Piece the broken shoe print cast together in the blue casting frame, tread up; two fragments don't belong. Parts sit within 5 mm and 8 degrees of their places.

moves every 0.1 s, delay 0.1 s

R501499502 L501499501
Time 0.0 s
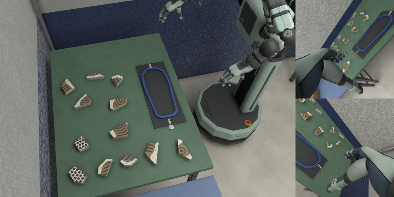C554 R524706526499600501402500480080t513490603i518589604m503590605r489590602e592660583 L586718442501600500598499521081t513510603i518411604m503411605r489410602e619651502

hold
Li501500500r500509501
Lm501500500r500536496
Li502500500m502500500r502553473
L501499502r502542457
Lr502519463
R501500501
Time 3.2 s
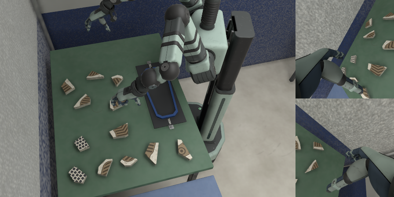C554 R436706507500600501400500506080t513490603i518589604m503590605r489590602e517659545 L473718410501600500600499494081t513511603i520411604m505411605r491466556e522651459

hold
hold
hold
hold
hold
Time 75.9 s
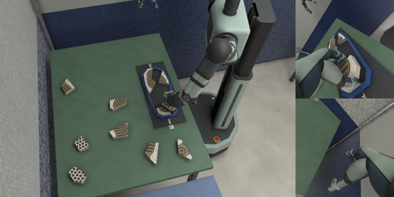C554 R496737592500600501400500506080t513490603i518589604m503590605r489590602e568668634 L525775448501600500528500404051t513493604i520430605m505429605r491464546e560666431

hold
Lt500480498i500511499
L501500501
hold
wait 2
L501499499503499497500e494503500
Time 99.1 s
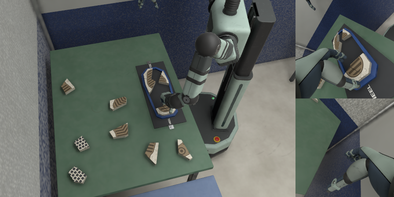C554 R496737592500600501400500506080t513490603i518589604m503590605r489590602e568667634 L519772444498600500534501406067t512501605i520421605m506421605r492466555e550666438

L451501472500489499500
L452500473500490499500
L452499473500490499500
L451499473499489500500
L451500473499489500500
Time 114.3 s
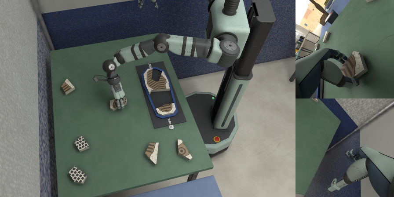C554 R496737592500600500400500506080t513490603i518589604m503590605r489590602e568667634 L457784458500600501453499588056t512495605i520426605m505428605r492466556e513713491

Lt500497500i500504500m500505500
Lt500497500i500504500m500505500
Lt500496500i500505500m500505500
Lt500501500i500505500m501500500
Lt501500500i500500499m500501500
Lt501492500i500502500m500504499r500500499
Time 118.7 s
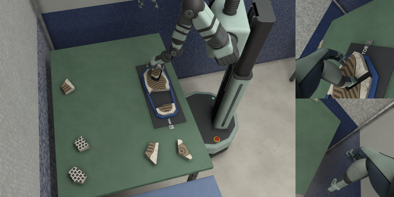C554 R496737593500600500400500506080t513490603i518589604m503590605r489590602e568667634 L508775506502600500599498483043t512491604i520434606m505435605r492464547e540659486

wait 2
L500500498499500496500t501480497i499510498m501510498
L500501496498499492500
L500503495499499491500
L501504495499499492500
L500504497499500495500
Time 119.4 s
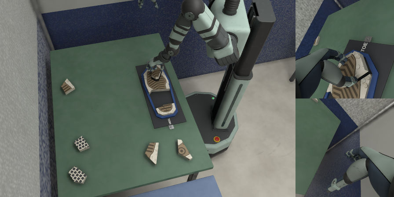C554 R496737593500600500400500506080t513490603i518589604m503590605r489590602e568667634 L508776504512599499598488485043t512491605i520434605m506435605r492464547e540659482

L501504499
L501503500
hold
L499500500
L499500500
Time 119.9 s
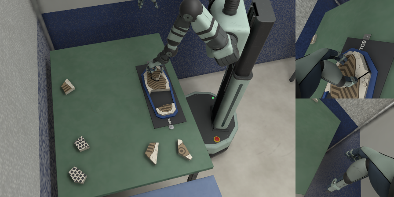C554 R496737593500600500400500506080t513490603i518589604m503590605r489590602e568667634 L508777504515599498598485485043t512491605i520434605m506435605r492464547e538660482

L501502500501499503500
L503503499502499506500
L504504498503500508500
L503504497503500508500
L503504497502500506500t502480497m499510498
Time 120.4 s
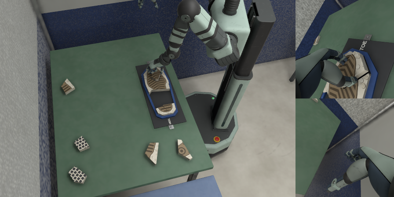C554 R496737593500600500400500506080t513490603i518589604m503590605r489590602e568667634 L508779504507600501599494485043t512491605i520434605m506435605r492464547e536662483

L502502498501500503500
hold
hold
L501500499t501485498i499507499m500508498
Lt500495500i500502500m500503500
Lt500501500i500499500m500499500
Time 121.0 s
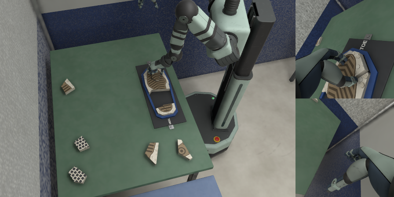C554 R496737593500600500400500506080t513490603i518589604m503590605r489590602e568667634 L508780504503600502599498485044t513491605i520434605m506435606r492464547e534664484

hold
Li500499500m500499500
L501500500t500500499i500499500m500498500
Lt500503500i500497500m500496500
Lt500506500i500493500m500489500r500501502
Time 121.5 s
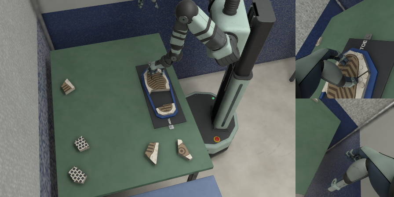C554 R496737592500600500400500506080t513490603i518589604m503590605r489590602e568667634 L508780504503600502599498485046t513492604i520433605m506435605r492464547e534664484

Li500493500m500487500r500502505
Lt500502500i500495500m499488499r500502505
Lm499492499r500501505
Lm500498500r500500504
L501500499m500503501
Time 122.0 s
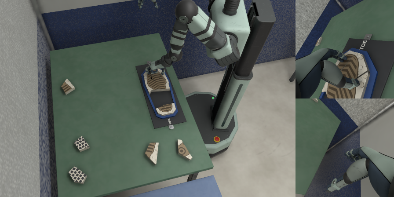C554 R496737592500600500400500506080t513490603i518589604m503590605r489590602e568667634 L508780504503600502599498485063t512497604i520425605m505420605r492466552e534664484

Lm500505501r500500502
Lm500505500
Lm500505500
Lm500504500
L501498499t500501500i500498500m500501500
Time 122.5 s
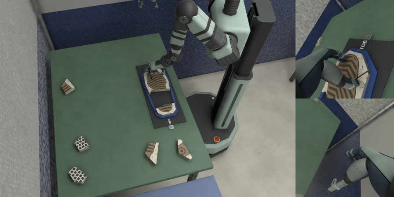C554 R496737593500600500400500506080t513490603i518589604m503590605r489590602e568667634 L508780504503600502599498485061t512497604i520425605m505424605r492466555e534664484

L500491499t500504500i500495500m500498500
L497482500499499501500m500496500
L483479498499494501500m500496500
L468482495499489500500
L454489493499485500500
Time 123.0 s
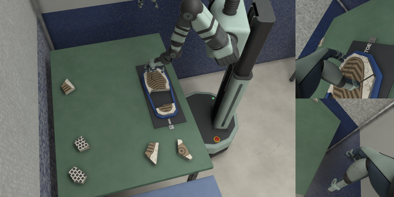C554 R496737592500600500400500506080t513490603i518589604m503590605r489590602e568667634 L505775503502600501599498488068t512501604i520420605m505421605r492466555e539659484

L447496492499483500500
L446500492499482500500
L447500491499482501500
L447499492499482501500
L447499491499481500500
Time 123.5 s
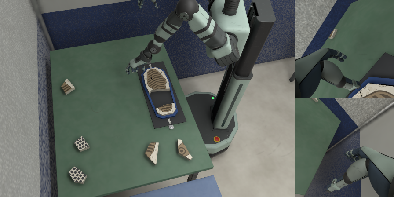C554 R496737592500600501400500506080t513490603i518589604m503590605r489590602e568667634 L478772500502600500598498519068t512501604i520420605m505420605r492466555e535664488

L446499491499481500500
L447499491499482501500
L452499492499484501500
L459499493500487501500
L471499495500490501500
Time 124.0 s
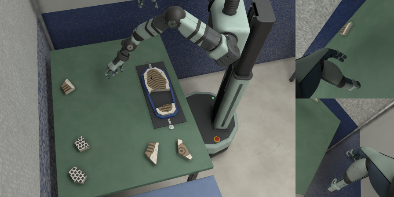C554 R496737593500600500400500506080t513490603i518589604m503590605r489590602e568667634 L450772496502600499586499551068t512501604i520420605m505420605r492466555e524680493

L481498496500493501500
L491498498
hold
hold
hold
hold
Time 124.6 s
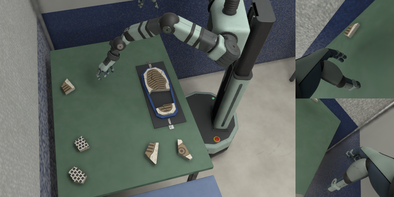C554 R496737593500600500400500506080t513490603i518589604m503590605r489590602e568667634 L440772495501600500580499559069t512501604i520420605m505420605r492466555e520688496

hold
B505501500
B514504500
B523507500
B532509501
B540510501
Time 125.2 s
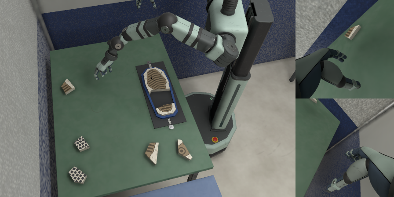C554 R492736592500600500400500506080t513490603i518589604m503590605r489590602e562667633 L436771494501600500581500559069t512501604i520420605m505420605r492466555e514689495

B545512501
B549514500
B550514500
B550513501
B548513501
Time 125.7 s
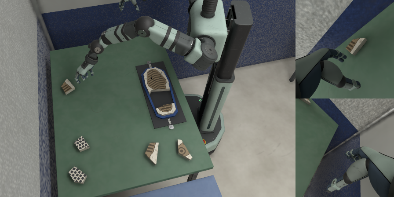C554 R466737586500600500400500506080t513490603i518589604m503590605r489590602e538667628 L410772488501600500580499559069t512501604i520420605m505420605r492466555e490688489

L501500499 B542512501
B537510500
B529508500
B521506500
B510503500
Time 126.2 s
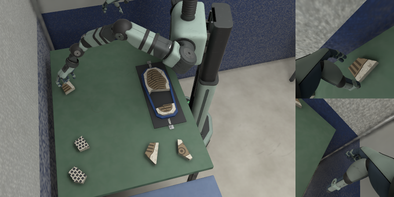C554 R444737581500600501400500505080t513490603i518589604m503590605r489590602e516667623 L388772483501600500580499560069t512501604i520420605m505420605r492466555e469688484

hold
hold
hold
hold
hold
